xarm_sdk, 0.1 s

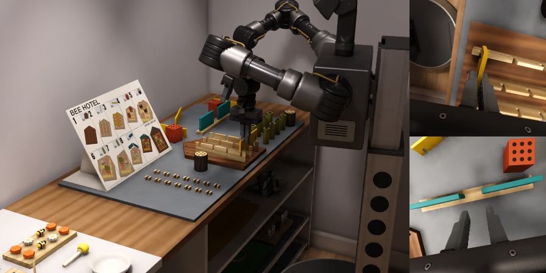R 544 -354 885, 33 -7 -94, -21 -98 0, 26. L 376 10 853, 0 0 -100, 98 -21 0, 5. Base. Camera -46 2056 1681, 25 -90 -36, -96 -27 0
right.set_servo_cartesian([543.7, -353.9, 884.9, 179.9, -19.9, -12.3])
right.set_gripper_position(201)
left.set_servo_cartesian([375.7, 9.6, 852.5, -179.9, 0.0, 77.8])
left.set_gripper_position(37)
base.move(0.0, 0.0, 0.0)

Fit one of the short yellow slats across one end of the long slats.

right.set_servo_cartesian([543.9, -353.6, 884.8, 179.9, -19.9, -12.3])
left.set_servo_cartesian([375.3, 9.3, 834.2, -179.9, 0.0, 77.3])
left.set_gripper_position(1)
